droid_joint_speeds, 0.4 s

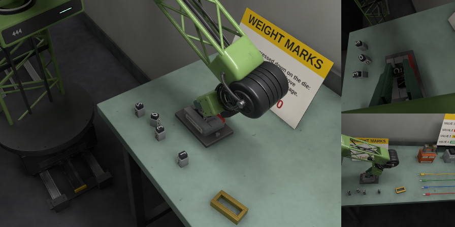R joints -1 60 60 9 104 11, 934 45 68, -69 14 -71, 20 98 0, 21. Torso joints 599. Base. Camera 1375 -518 752, -49 50 -71, 72 70 0

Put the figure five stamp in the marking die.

[0.00, 0.02, -0.01, 0.00, -0.01, 0.00, 1.00, 0.000, 0.000, 0.000, 0.000]
